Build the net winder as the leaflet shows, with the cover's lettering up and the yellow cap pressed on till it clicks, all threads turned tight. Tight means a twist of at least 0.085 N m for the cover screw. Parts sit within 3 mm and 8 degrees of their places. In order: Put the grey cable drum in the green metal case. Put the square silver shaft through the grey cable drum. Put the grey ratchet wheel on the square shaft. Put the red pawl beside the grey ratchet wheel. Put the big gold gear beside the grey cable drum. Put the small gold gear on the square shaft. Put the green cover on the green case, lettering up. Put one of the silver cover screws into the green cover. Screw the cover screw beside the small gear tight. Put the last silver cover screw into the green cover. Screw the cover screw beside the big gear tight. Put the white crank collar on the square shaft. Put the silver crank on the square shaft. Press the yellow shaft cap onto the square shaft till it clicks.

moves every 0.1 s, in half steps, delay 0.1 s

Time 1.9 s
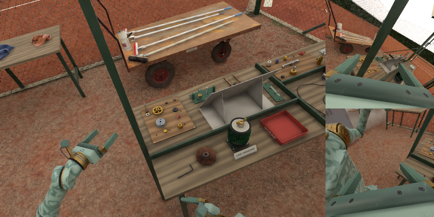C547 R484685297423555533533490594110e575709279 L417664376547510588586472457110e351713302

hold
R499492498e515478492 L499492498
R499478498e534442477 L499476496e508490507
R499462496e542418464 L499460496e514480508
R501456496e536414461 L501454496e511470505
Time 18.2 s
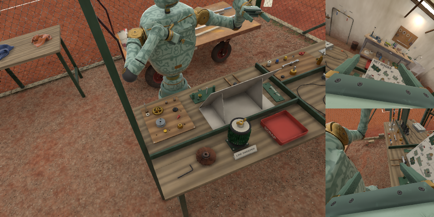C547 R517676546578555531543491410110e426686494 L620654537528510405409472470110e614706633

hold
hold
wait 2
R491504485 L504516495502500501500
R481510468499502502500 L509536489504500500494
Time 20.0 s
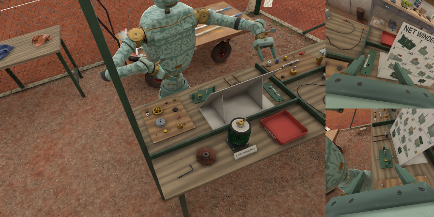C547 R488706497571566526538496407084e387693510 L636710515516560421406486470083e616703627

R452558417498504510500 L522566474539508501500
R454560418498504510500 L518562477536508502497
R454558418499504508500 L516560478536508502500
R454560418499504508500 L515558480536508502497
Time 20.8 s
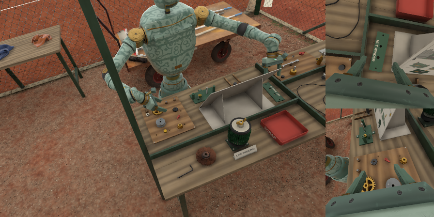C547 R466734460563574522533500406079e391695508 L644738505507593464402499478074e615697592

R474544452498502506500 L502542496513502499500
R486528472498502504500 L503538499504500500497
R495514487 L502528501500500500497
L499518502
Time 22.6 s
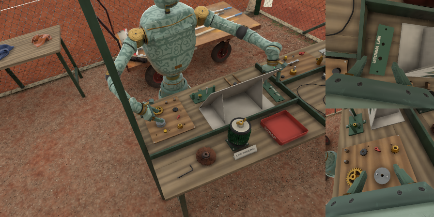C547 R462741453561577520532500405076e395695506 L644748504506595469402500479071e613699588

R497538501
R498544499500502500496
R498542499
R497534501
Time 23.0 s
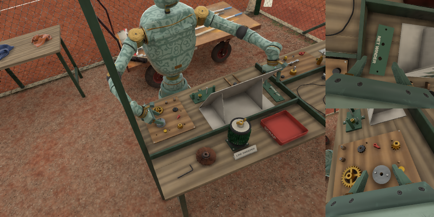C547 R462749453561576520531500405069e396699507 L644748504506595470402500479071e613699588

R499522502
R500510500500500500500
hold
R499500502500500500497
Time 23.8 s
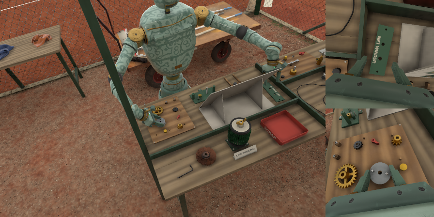C547 R461754453561576520531500405053e397701507 L644748504506595470402500479071e613699588

R500496500
R501488503
R506476507
R523462518500504500500
R545454532500506500500
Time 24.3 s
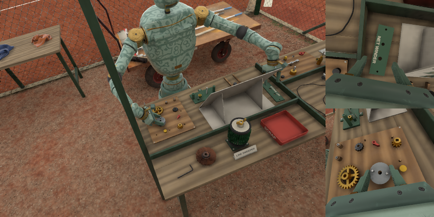C547 R464749455561576519530500405053e396699507 L644748504507595470402500479071e613699588

R567458548500510500500
R580466557501512498500
R586472564501512498500
R588474565501512498500
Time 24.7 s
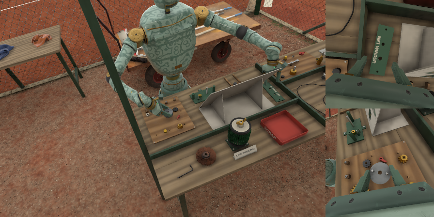C547 R480742465563577514522500403053e394700509 L644748504506595470402500479071e613699588

R590478564500512500500
R590478564500512500500e534524492
R590478564501514498500
R588480563503514499500
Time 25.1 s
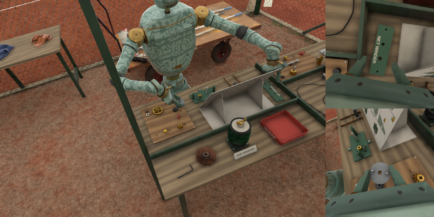C547 R499738479564577508513500401053e401705507 L644748504506595470402500479071e613699588

R588482563502512501500
R590484566500512500500
R590486566501514498500
R590486564501514498500
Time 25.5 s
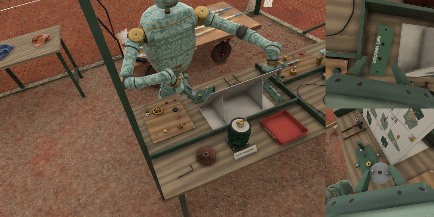C547 R519735492564577503504500400053e414708503 L644748504507595470402500479071e613699588

R588488563500512500500 L499498502
R585494562500512500500
R573502552500510500500
R555508540500508500500
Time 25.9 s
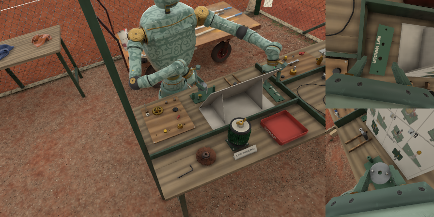C547 R537734504564577497495500400053e432711502 L644748504507595470402500479071e613699588

R531510524
R511508511501502498500
R501506503
hold
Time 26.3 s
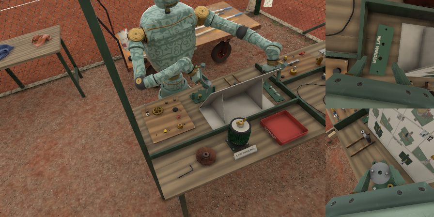C547 R541736507565576496493501400053e437712503 L644747504507595469402500479071e613699588

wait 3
R499500502
R499504502
R499508502497500501500
R500510500
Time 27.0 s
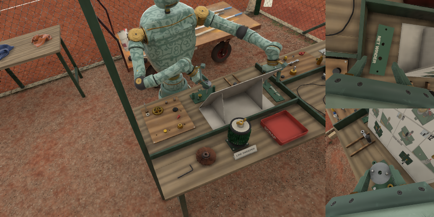C547 R541736507564576496493501400053e436713503 L644747504506595469402500479071e613699588

R502510501
R502510501
R499508502
R499508502
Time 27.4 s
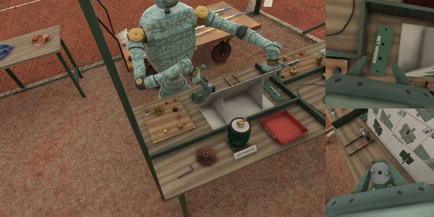C547 R542739507564577495493500400053e437714504 L644748504506595469402500479071e613699588

R499510502
R499510502
R498510499e499512508
R498510499
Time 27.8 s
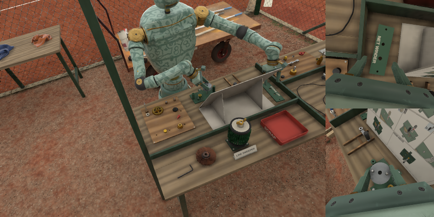C547 R542741507564577495493499400053e436716505 L644747504506595469402500479071e613699588

R500510500
R500512500
R500512500
R500510500
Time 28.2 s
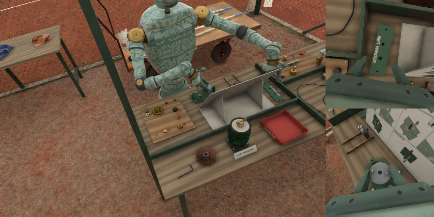C547 R542744507564577495493500400053e436717506 L644747504506595469402500479071e613699588

R500510500
R500510500
R500510500
R500510500
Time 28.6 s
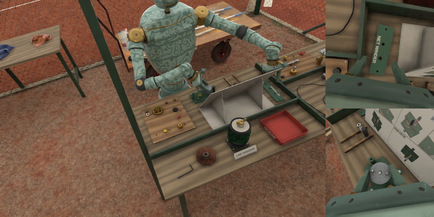C547 R542746507564577495493500400053e436718507 L644747504506595469402500479071e613699588

R500512500
R500512500
R500510500
R500510500
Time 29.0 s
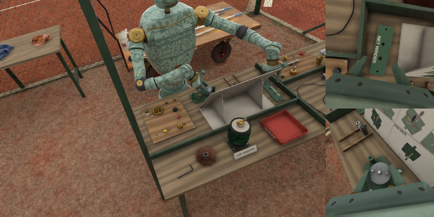C547 R542749507564577495493500400053e435720508 L644747504506595469402500479071e613699588

R500510500
R500510500
R500510500
R500512500
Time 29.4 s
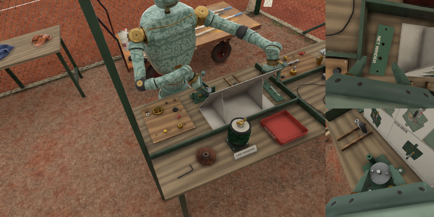C547 R542751507564577495493500400053e435721509 L644747504506595469402500479071e613699588

R500512500
R500510500
R500508500
hold
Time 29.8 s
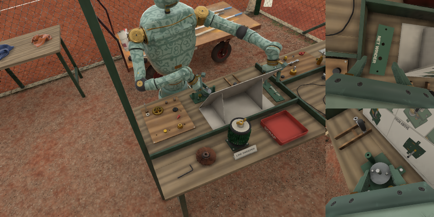C547 R542754507564577495493500400053e435721510 L644747504506595469402500479071e613699588

hold
R500500500500500500500
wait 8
R500500500500500500510
R500500500500500500508
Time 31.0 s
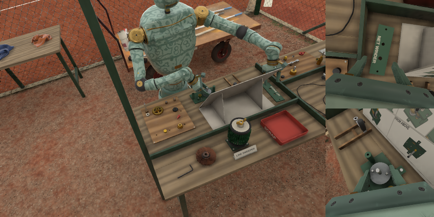C547 R542754507564576495493499400054e435722510 L644747504506595469402500479071e613699588

hold
R499498502
R497494501
R496486500
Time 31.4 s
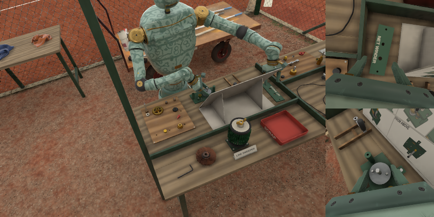C547 R542754507564576495493499400061e435722510 L644747504506595469402500479071e613699588

R484472496
R461454490499496502500
R434448486499492502496
R411456480499488502500
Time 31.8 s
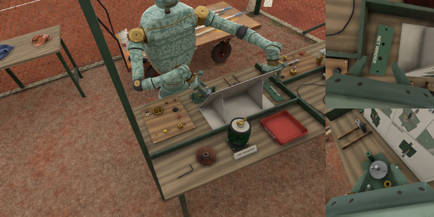C547 R534745505564577496496499400057e428717506 L644748504506595469402500479071e613699588

R399466477501488503493
R393472475501488503500
R392476474501488503493
R390480473499486502500
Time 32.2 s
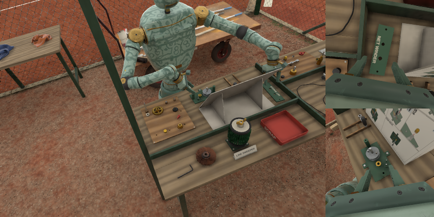C547 R512739500563578502504499400043e407709506 L644748504506595469402500479071e613699588

R390484473499486502494
R390486473501488503500
R387486474501488503493
R388488472501488503500
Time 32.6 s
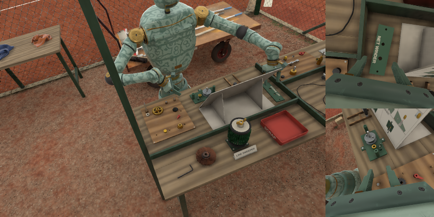C547 R491736495562578507512499401030e391702511 L644747504506595469402500479071e613699588

R388488472501488503494
R390490473501488503500
R388492472498488504500
R388496472498486504500
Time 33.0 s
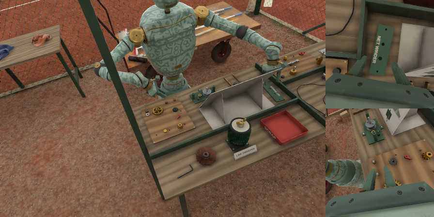C547 R468734490560579512520499402024e375690521 L644747504506595469402500479071e613699588

R390498473501488503500
R394502473501488503500
R410506477501490503500
R437508484499492502500
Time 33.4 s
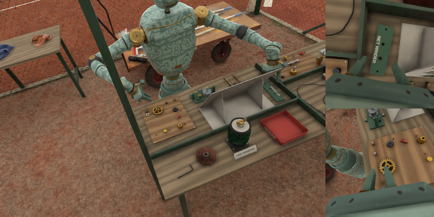C547 R443734484557580517530500404024e366679530 L644747504506595469402500479071e613699588

R464508492
R486506498
R496502500
hold
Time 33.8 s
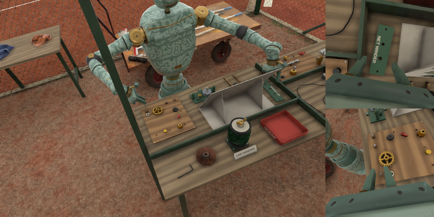C547 R438735483556581518531500405024e366678531 L644747504506595469402500479071e613699588

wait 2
R500514500502500501500
R498528499
R498540499
R500540500501500498496
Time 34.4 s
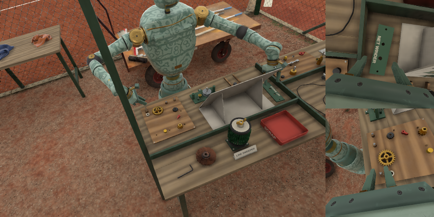C547 R438739483556581519531501405024e366680530 L644747504506595469402500479071e613699588

R500530500
R499516502
R499506502
hold
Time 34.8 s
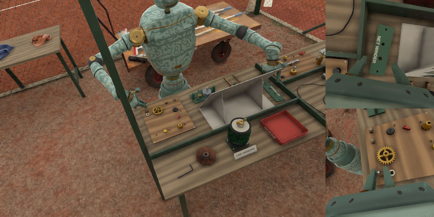C547 R438745483557580519531501405020e367682530 L644747504506595469402500479071e613699588

R500500500499500502480
hold
hold
hold
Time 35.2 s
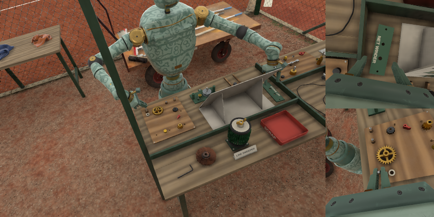C547 R438745483556581519531501405008e367682529 L644747504507595469402500479071e613699588

R500498500
R500488500
R502478501
R513464505
R533454509
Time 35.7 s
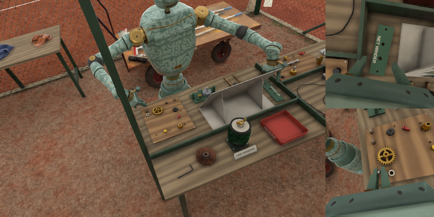C547 R439741483556581519531501405008e367681530 L644747504507595469402500479071e613699588

R560456517
R584466522
R596474525
R600480525
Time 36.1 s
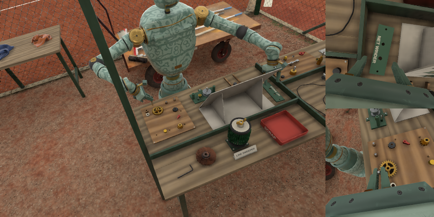C547 R455733487556581519531501405008e371685524 L644747504507595470402500479071e613699588

R602484525
R603486528
R604488526
R604490526
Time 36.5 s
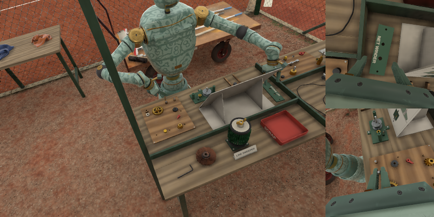C547 R475731491556581519531501405008e379692517 L644747504507595470402500479071e613699588

R604492526
R603494528
R603496528
R604498526
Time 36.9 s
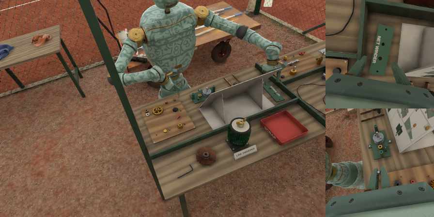C547 R497730496556581519532501405008e396699507 L644747504507595470402500479071e613699588

R602502525
R600508525
R592516523499498497500
R580522521
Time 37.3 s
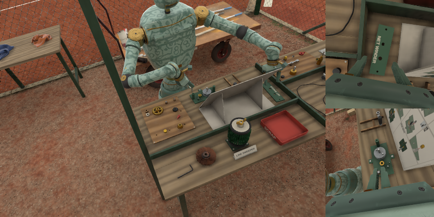C547 R521731502556581519532501405008e421704500 L644747504507595470402500479071e613699588

R555528514
R529530508
R510530502
R502526501
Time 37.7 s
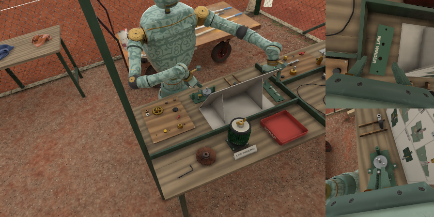C547 R530737504556580519533500405008e428707500 L644747504507595470402500479071e613699588

R498518499
R498512499
hold
hold
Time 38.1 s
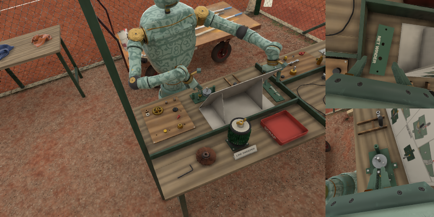C547 R530741504556580519532500405008e428709501 L644747504506595469402500479071e613699588

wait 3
R499500502500502500500
R497504501
R497508501
R497508501
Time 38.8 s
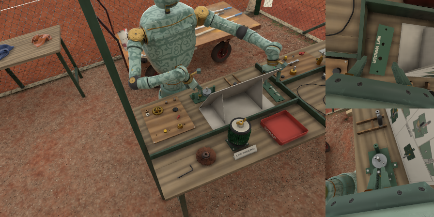C547 R529742504556580519532500405008e428709502 L644747504506595469402500479071e613699588

R499510502
R500510500
R500510500
R500510500
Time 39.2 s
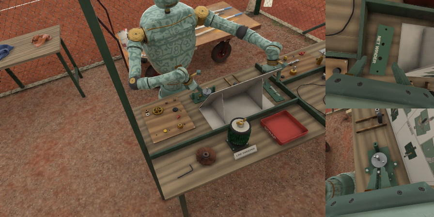C547 R529744504556580519532500405008e428710502 L644747504506595469402500479071e613699588

R499510502
R499508502
hold
R500498500
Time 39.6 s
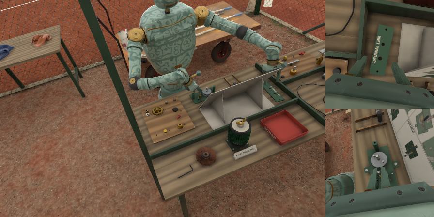C547 R529745504557580519532500405008e427711503 L644747504507595469402500479071e613699588

hold
hold
hold
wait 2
R499500502500500500510
